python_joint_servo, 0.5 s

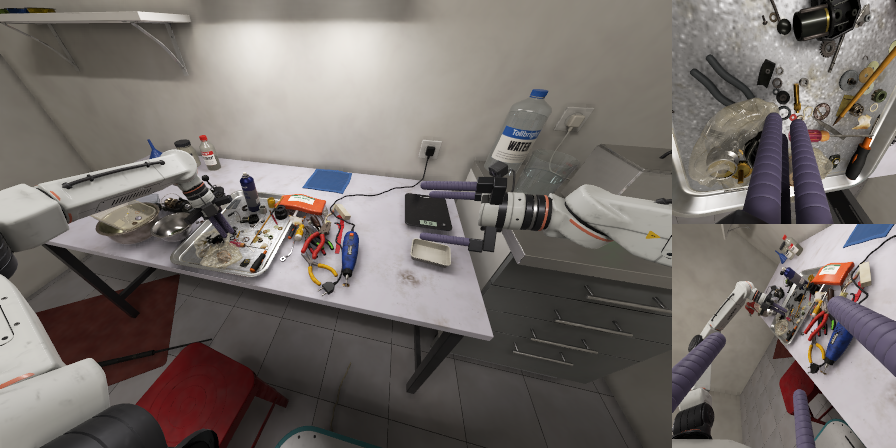R joints 153 56 28 119 34 -38 99, 563 -86 1027, 25 94 -25, 95 -29 -13, 116. L joints 132 68 36 81 -32 -90 -129, 603 516 786, 4 -25 -97, 38 -89 24, 12. Torso joints 545. Camera 137 20 1312, 74 17 -65, 23 -97 0
right.servo_j([2.675, 0.982, 0.490, 2.075, 0.596, -0.664, 1.730])
right.gripper.move(0.116)
left.servo_j([2.302, 1.182, 0.636, 1.418, -0.556, -1.579, -2.253])
left.gripper.move(0.012)
torso.move(0.545)

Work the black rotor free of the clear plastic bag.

left.servo_j([2.277, 1.181, 0.634, 1.418, -0.568, -1.545, -2.273])
